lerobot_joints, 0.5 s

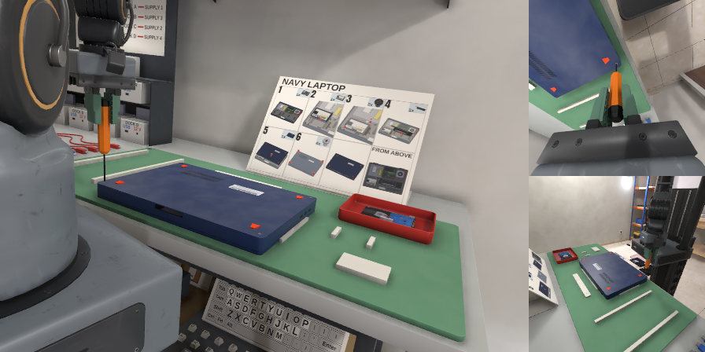R joints -48 15 118 0 47 -35, 316 288 158, 0 0 -100, -99 12 0, 18. Torso joints 540. Base. Camera -9 -317 257, 78 57 -27, 61 -78 12
{"j1.pos": -48.3, "j2.pos": 14.5, "j3.pos": 118.2, "j4.pos": 0.0, "j5.pos": 47.1, "j6.pos": -34.7, "grip.pos": 19, "t1.pos": 539.9, "forward.pos": 0.0, "left.pos": 0.0, "turn_left.pos": 0.0}

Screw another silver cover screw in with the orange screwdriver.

{"j1.pos": -47.7, "j2.pos": 15.2, "j3.pos": 118.0, "j4.pos": 0.0, "j5.pos": 46.7, "j6.pos": 2.6, "grip.pos": 9, "t1.pos": 539.6, "forward.pos": 0.0, "left.pos": 0.0, "turn_left.pos": 0.0}
